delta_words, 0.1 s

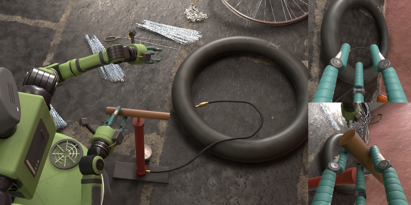R -160 1438 806, 31 22 92, 6 -97 21, 40. L -31 1606 1188, 66 62 43, 52 -79 34, 38. Camera 2007, -2 86 51, 100 2 0

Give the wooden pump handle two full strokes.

R right 4 down 2 away 10 cw 4 tipleft 1 close 9 L right 0
